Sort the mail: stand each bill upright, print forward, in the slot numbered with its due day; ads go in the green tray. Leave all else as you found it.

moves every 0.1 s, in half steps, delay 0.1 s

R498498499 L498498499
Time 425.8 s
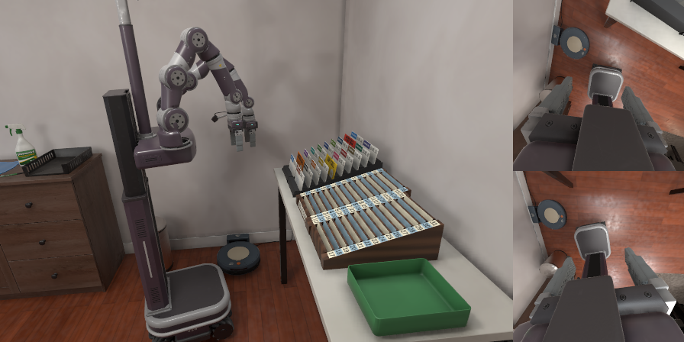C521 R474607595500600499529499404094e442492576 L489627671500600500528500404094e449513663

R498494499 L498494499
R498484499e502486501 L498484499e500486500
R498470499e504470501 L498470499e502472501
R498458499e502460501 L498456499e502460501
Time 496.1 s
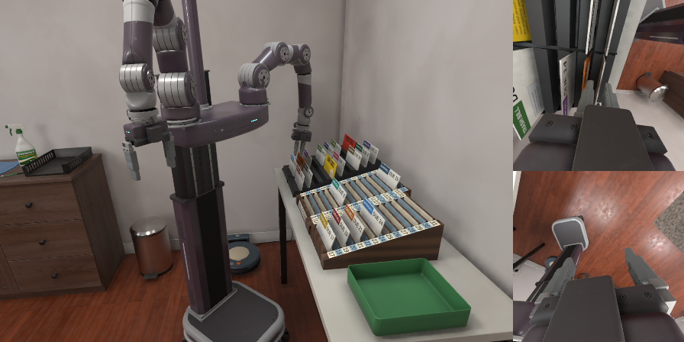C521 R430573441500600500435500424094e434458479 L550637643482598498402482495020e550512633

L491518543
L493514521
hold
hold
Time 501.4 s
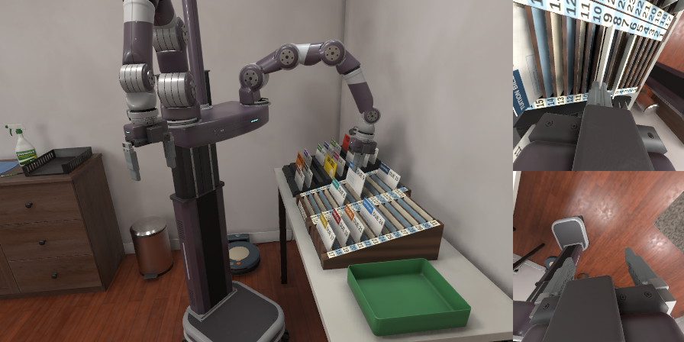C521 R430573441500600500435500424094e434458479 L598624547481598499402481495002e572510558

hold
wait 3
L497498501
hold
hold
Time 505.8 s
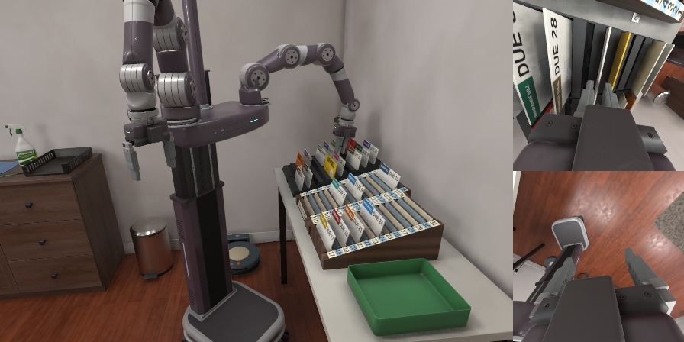C521 R430573441499600500435500424094e434458479 L598626612482598499402482495020e571512601

L490536499
L490534499
L492522500
L494510500
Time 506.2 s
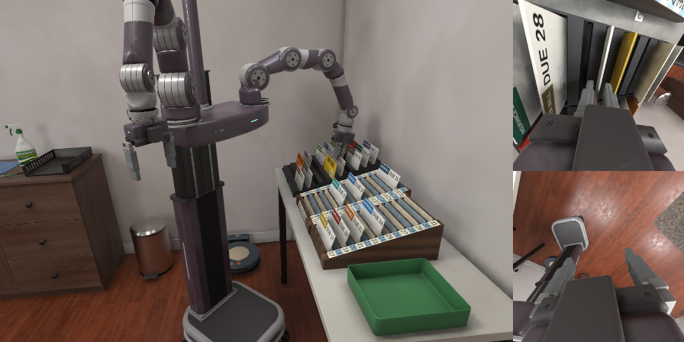C521 R430573441499600500435500424094e434458479 L596633612481598499402481495020e572517602

hold
hold
L498498499500500500480
hold
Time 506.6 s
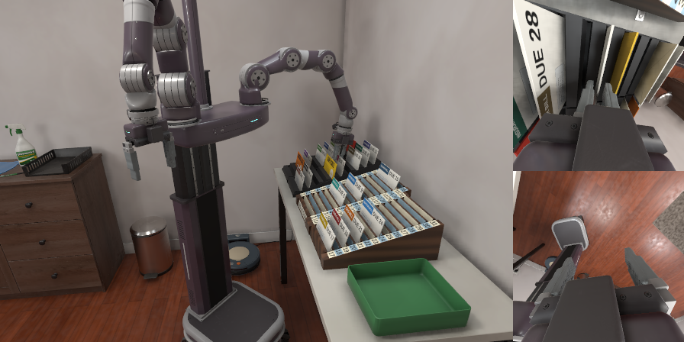C521 R430573441499600500435500424094e434458479 L596634612482598499402482495020e572519602

hold
hold
L500496500
L502484501
L504468501
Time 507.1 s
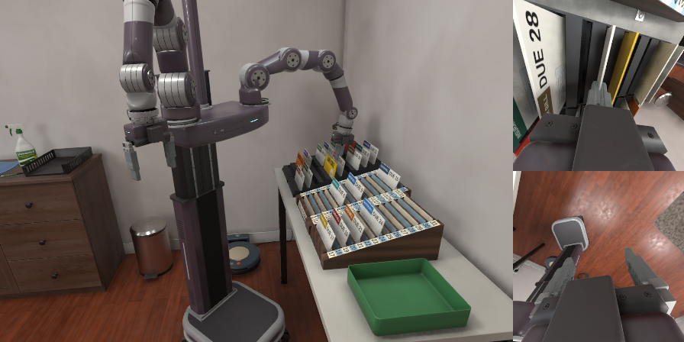C521 R430573441499600500435500424094e434458479 L596634612481598499402481495002e572519602

L508442500
L510420495
L505412483
L494418465
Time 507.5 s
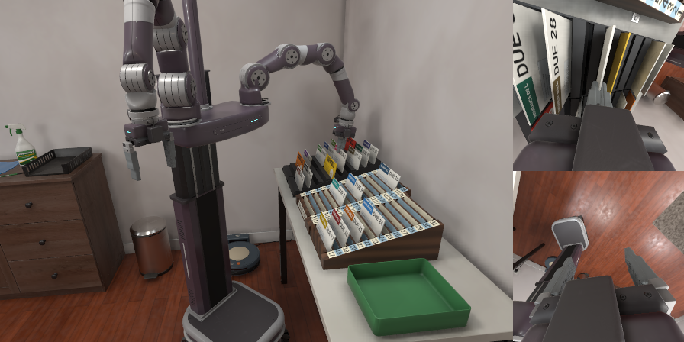C521 R430573441499600500435499424094e434458479 L598623612482598499402482495002e570510601

L477438438
L463462417
L454486406
L449502402
